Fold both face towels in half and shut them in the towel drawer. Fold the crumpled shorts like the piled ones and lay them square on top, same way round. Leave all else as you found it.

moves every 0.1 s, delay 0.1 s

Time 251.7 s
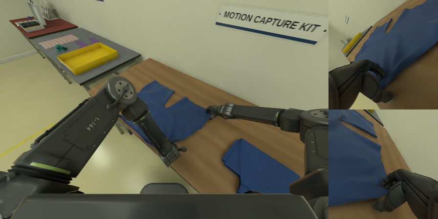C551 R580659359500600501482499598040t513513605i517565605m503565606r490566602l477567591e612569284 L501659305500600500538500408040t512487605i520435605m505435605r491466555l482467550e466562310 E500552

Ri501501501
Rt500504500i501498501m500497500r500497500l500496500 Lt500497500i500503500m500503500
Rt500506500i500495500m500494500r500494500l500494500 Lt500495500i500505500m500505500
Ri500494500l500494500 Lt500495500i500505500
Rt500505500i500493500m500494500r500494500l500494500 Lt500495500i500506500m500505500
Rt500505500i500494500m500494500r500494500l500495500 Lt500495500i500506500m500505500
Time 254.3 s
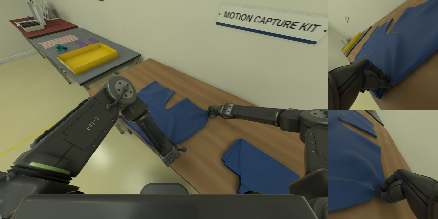C551 R581659359500600500482499598000t513533605i518542606m502540606r490538602l476540592e612569284 L501659305500600500538500408000t513465606i522459605m505457606r492467551l482467546e466562310 E500552

Lr500500498
Lr500500498l501499498
R499502499 Lr500499498
Ll500499498
hold
L499502499r500499499
Ll500499499
R500501499 Lr500499499
L499501500
Lr500499499
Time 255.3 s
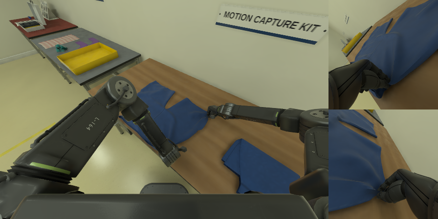C551 R580659359500600500482499598000t513533605i518542606m502539606r490538602l476540592e612569284 L501659305500600500538500408000t512465606i521459605m505457606r492465547l482465543e466562310 E500552

R499502499
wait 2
R499496500 L499499500
R498490501 L498495500
R497482502 L498491501
R496475503501500500500 L497487502500501500500
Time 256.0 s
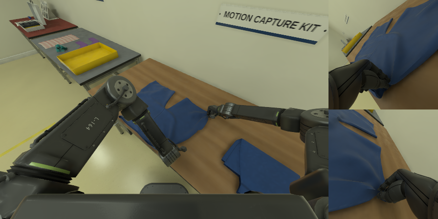C551 R580658359500600500482500598000t513533605i518543606m502539606r490538602l476540592e612568284 L501659305500600500538500408000t512465606i521459605m505457606r492464547l482465542e465562310 E500552

R495471503 L497485502
R494470504 L496484503
R494470505501500500500 L496484503
R493471506 L495484504
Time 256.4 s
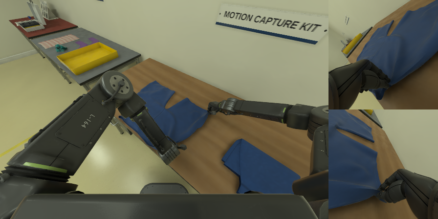C552 R579650360500600501482499598000t513533605i519543606m502539606r490538602l476540592e613563283 L500654306500600500537500407000t512465606i521459605m505457606r492464547l482465542e463558310 E500552

R493471506501500500500 L495484504
R492472506 L495485504500501500500
R492472506501500500500 L495485504
R491472507502500500500 L494486504
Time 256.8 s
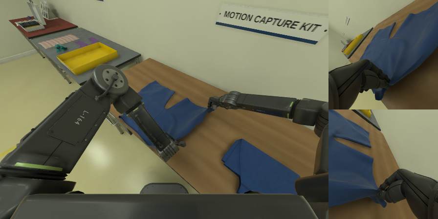C552 R577640363500600502482498598000t513533605i519543606m502539606r490538602l476540592e614559283 L499649307500600500537500407000t512465606i521459605m505457606r492464547l482465542e460553311 E500552

R491473507 L494486505
R490473508 L494486505
R489474509501499501500 L494486505
R488474509502499501500e494488506 L493486505500501500500
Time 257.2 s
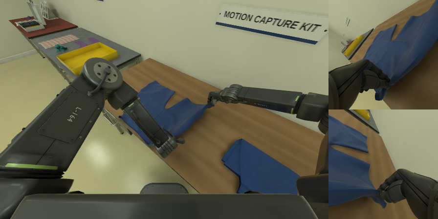C552 R575632366500600504482496598000t513533605i519543606m502539606r490538602l476540592e614555283 L497644309500600500536500407000t512465606i521459605m505457606r492464547l482465542e457549311 E500552

R487474510 L492487505
R487474510502500500500 L492487506
R486474511 L492487506
R485475511502500500500 L492487507
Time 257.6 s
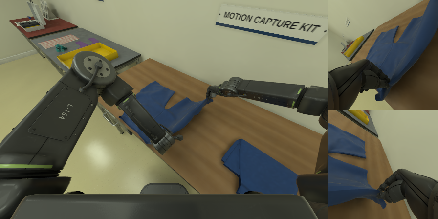C552 R571624369499600506482494598000t513533605i519543606m502539606r490538602l476540592e612552285 L495641311500600500536500407000t512465606i521459605m505457606r492464547l482465542e454546311 E500552

R486477511 L492488506
R487479510502500500500 L492489506500501500500
R489483508 L493491505
R491487506 L494493504
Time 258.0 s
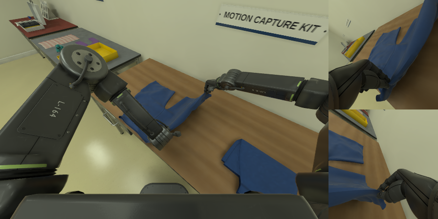C552 R566617373499600507482493598000t513533605i519543606m502539606r490538602l476540592e610549287 L493637314500600500535500406000t512465606i521459605m505457606r492464547l482465542e450542311 E500552

R494492503
hold
hold
R499498499 L499499499
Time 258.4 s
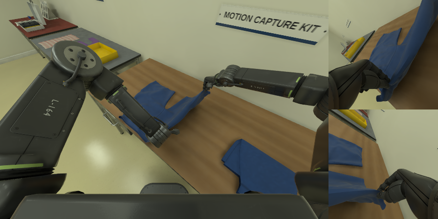C552 R564614375499600508482492598000t513533605i519543606m502539606r490538602l476540592e609548288 L492635315500600500535500406000t512465606i521459605m505457606r492464547l482465542e448540310 E500552

hold
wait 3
B502501502
B509503506
B519507513
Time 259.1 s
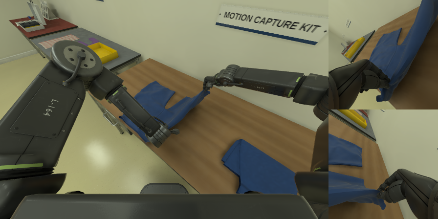C552 R564613375499600508482492598000t513533605i519543606m502539606r490538602l476540592e609548289 L492635315500600500535500406000t512465606i521459605m505457606r492464547l482465542e448540310 E500552

B528511520
L497501503500500499500 B536514526
B544517530
B549520534
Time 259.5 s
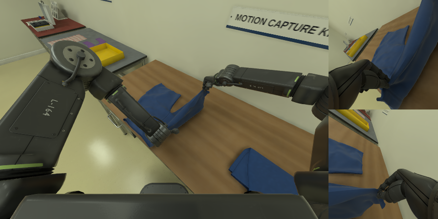C551 R564613376499600508482492598000t513533605i519543606m502539606r490538602l476540592e608548290 L491635316500600500535500406000t512465606i521459605m505457606r492464547l482465542e447540311 E500552

B551521536
B552521537
B552521536
B549520534
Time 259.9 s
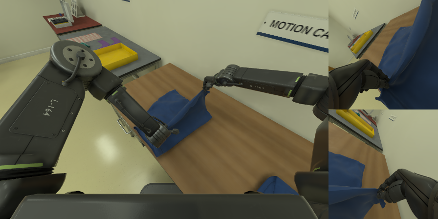C552 R564613375499600508482492598000t513533605i519543606m502539606r490538602l476540592e609548288 L491635315500600500535500406000t512464606i521459605m505458606r492464547l482465542e448540310 E500552

B543517531
B536514526
B528511520
B519508514
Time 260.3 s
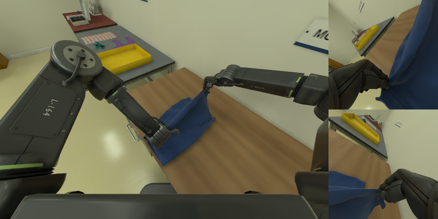C552 R565614374499600508482492598000t513533605i519543606m502539606r490538602l476540592e610548287 L492635314500600500535500406000t512464606i521459605m505458606r492464547l482465542e449540309 E500552

B509504507
hold
hold
hold
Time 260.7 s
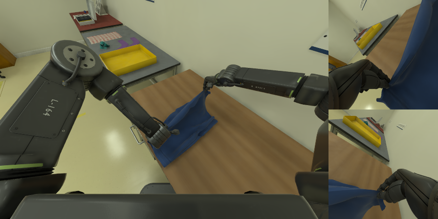C552 R565613374499600508482492598000t513533605i519543606m502539606r490538602l476540592e610548287 L492635314500600500535500406000t512464606i521459605m505458606r492464547l482465542e449540309 E500552

hold
L498501501
hold
hold
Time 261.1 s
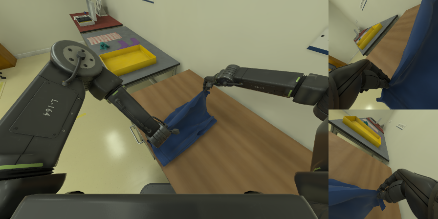C552 R564613375499600508482492598000t513533605i519543606m502539606r490538602l476540592e609548289 L492635315500600500535500406000t512464606i521459605m505458606r492464547l482465542e448540310 E500552

hold
hold
hold
hold
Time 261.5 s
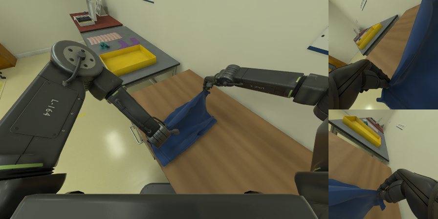C552 R564613375499600508482492598000t513533605i519543606m502539606r490538602l476540592e609548289 L492635315500600500535500406000t512464606i521459605m505458606r492464547l482465542e448540310 E500552

hold
hold
R497502501 L498501500
R495506504501500500500 L498503502500499500500
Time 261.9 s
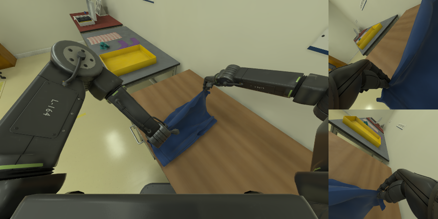C552 R564613375499600508482492598000t513533605i519543606m502539606r490538602l476540592e609548289 L492635315500600500535500406000t512464606i521459605m505458606r492464547l482465542e448540310 E500552

R492512508502500500500 L496506504500498500500
R490516511 L495508505
R488519512502500500500 L495510506500498500500
R488520512503500501500 L495510505500498500500
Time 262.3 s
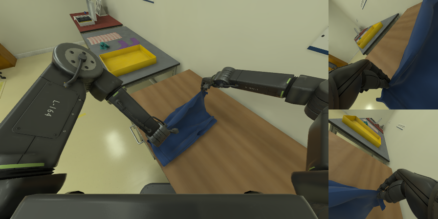C552 R562618378499600509482491598000t513533605i519543606m502539606r490538602l476540592e606550291 L491637317500600500536500407000t512464606i521459605m505458606r492464547l482465542e447541310 E500552

R488520512 L496510505500497500500
R489520511503501501500 L496510505
R490520510503501500500 L496510505501497500500
R490521510 L496510505
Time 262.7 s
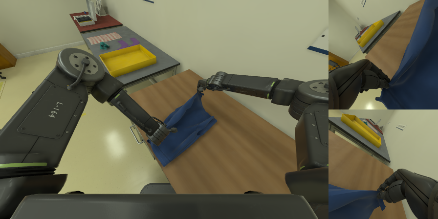C552 R559625383498599512482488598000t513533605i519543606m502539606r490538602l476540592e602555295 L490641319500600500539500408000t512464606i521459605m505458606r492464547l482465542e447544311 E500552

R490521510503500500500 L496510504501497500500
R490522509503500500500 L496511504500497500500
R490522508 L496511504e501507501
R492522508503500501500 L497511504500498500500
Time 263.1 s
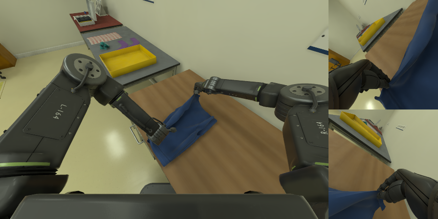C552 R556632386498599515483485597000t513533605i519543606m502539606r490538602l476540592e597560298 L489645320500600500542500409000t512464606i521459605m505458606r492464547l482465542e447547311 E500552

R491522508 L497511503500498500500
R492524507 L498511502500497499500e497516500
R492524507502500500500 L497511503e493518500
R492524506 L497512502500497499500
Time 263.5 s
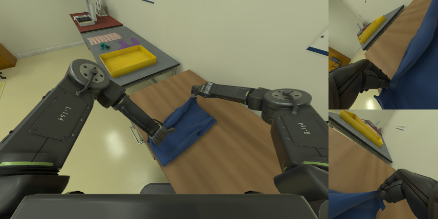C552 R553640389497599516482483597000t513533605i519543606m502539606r490538602l476540592e592566300 L488649322500600500544500410000t512464606i521459605m505458606r492464547l482465542e447551311 E500552

R493523506503500500500 L497511502
R493524505 L497511502501497500500
R494522505 L498511502
R495521504502501500500 L499510502501498500500
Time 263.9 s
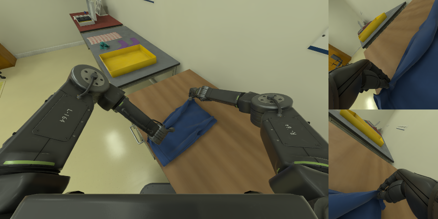C552 R551648392496598518482481597000t513533605i519543606m502539606r490538602l476540592e587572302 L487652323500600500547500412000t512464606i521459605m505458606r492464547l482465542e446555311 E500552

R495517503 L499509501500498500500
R496513501502500500500 L499506500
R498507500 L499504500
hold
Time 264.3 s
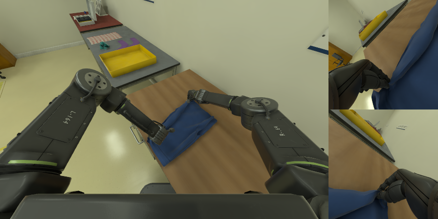C552 R550654393496598520483480596000t513533605i519543606m502539606r490538602l476540592e581577302 L487655324500600500548500413000t512464606i521459605m505458606r492464547l482465542e447558311 E500552

hold
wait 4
R500499497
hold
hold
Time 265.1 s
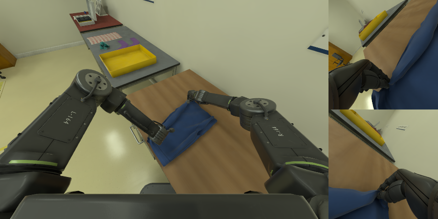C552 R550654394496598520483479596000t513533605i519543606m502539606r490538602l476540592e581578302 L487656324500600500548500413000t512464606i521459605m505458606r492464547l482465542e447558311 E500552

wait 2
R499501495 L501500498
R500502492 L502501498
R500504489 L503502497
R500503489 L503502498
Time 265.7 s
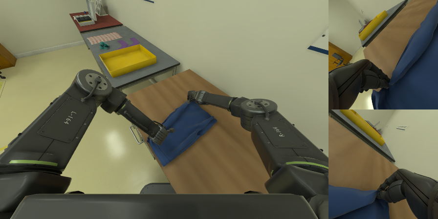C552 R550655393496598520483479596000t513533605i519543606m502539606r490538602l476540592e582579302 L488656324500600500548500413000t512464606i521459605m505458606r492464547l482465542e447559311 E500552

R500502491500501500500 L502501498
hold
hold
hold
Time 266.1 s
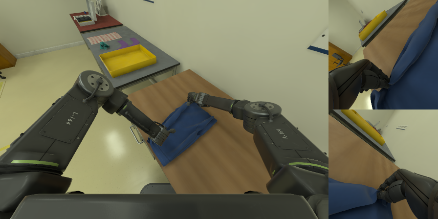C552 R550656390496598520483479596000t513533605i519543606m502539606r490538602l476540592e584580300 L488656323500600500548500413000t512464606i521459605m505458606r492464547l482465542e447559311 E500552

hold
Rt504530484i497483492m502493495r500502500l500502501 Lt504468483i493515492m498514491r500500501l500500501
Rt502514493i499496497m501503498r499509501l499509501 Lt502486493i498500499m499502496r500500503l501501503
Rt500494499i499510500m500515501r499517501l499517501 Lt500509499i499488500m500488499r500502507l501502505
Rt500486500i500515500m501517500r500517501l500518500 Lt500514499i498484500m500486499r500501505
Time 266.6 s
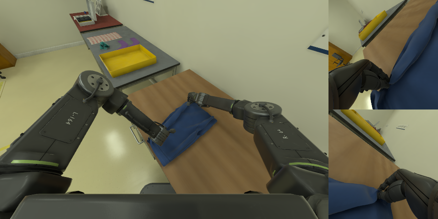C552 R550656390497598520483479596000t513534604i519544606m502542605r489543602l476544592e584580300 L488656323500600500548500413000t513464605i522456606m505456605r492464549l482465544e448559311 E500552

Rt500483500i499516500m502516500r501513500l501511500 Lt500519499i498485499m500485500
Rt500488500r501507499l501505499 Lt500513500r500500502l500500501
Rt500496500i499504500m501503500l501503499 Lt500506500i500497500m500496501l500500501
Ri500499500 Lt500501500m500500501l500500501
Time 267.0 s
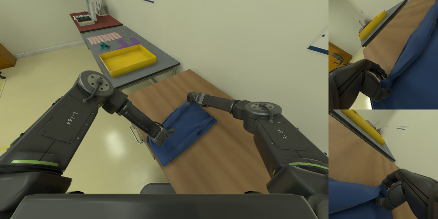C552 R550656390497598520483479596028t513519604i518560606m504559605r490558602l476558592e584580300 L488656323500600500549500413028t513481604i519440605m505440605r492466553l482466548e448559311 E500552

Lt500499500m500501500r500500501l500500501
Ri500499500 Lr500500501l500500501
Ll500500501
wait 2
R496499503501500500500 L497499503l500501501
R493499508503500501500 L494499508
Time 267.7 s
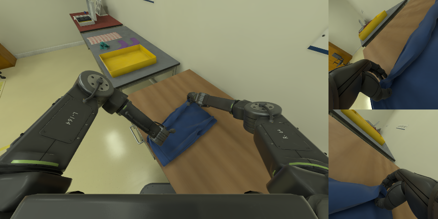C552 R550656390497598520483479596026t513520605i517559606m504559605r490559602l477561592e584580300 L488656323500600500548500413027t513480604i520441605m505441605r492466555l482467549e448559311 E500552

R489499513505499501500 L490499513e485502499
R487499516507499501500 L487499516e480506498
R487498514507499501500 L488498515500499500500e481505498
R490497510507500501500 L490496512e485503498
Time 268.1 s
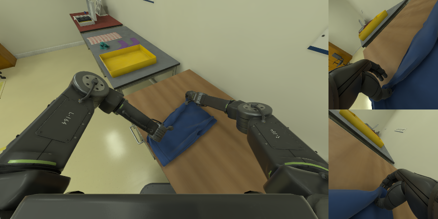C552 R547656395495597526483474595027t513520605i517559606m504559605r490559602l477561592e579582301 L485656328500600500549500413027t513480604i520441605m505441605r492466555l482468550e444560311 E500552

R493493505 L494492509e491498499
R496490501 L496488506e494491500
R498483500 L497483505
R498478499 L497479504
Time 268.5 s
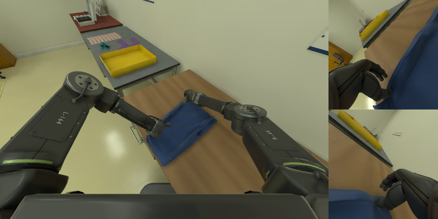C552 R545654398494595530483469594026t513520605i517559606m504559605r490559602l477561592e576585301 L483654331500600500549500413027t513480604i520441605m505441605r492466555l482468550e440560310 E500552

R499475499 L498476503
R499475498 L498475502e498477499
R499477498 L499478501e501477500
R499482498 L499482500e501482500
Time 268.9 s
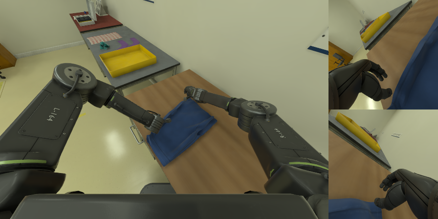C552 R545646398495595530483469594026t513520605i517559606m504559605r490559602l477561592e581580301 L483646332500600500549500413027t513480604i520441605m505441605r492466555l482468550e438553310 E500552

R499488498 L500488499e500491499
hold
hold
hold
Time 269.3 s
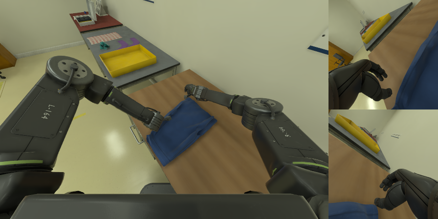C552 R544642398495595530483469594026t513520605i517559606m504559605r490559602l477561592e583577302 L483642332500600500549500413027t513480604i520441605m505441605r492466555l482468550e438548310 E500552

hold
R496498488498501500500t500498500i500502500m500502500r500502500l500503500e503495499 L497498503500504500500t500503500i500497500m500497500
R493497476496502500500t500492500i500508500m500508500r500508500l500508500 L495497508500507500500t500509500i500491500m500491500
R488495460493504499500t500487500i500513500m500513500r500511500l500513500 L491495514500512500500t500514500i500486500m500486500
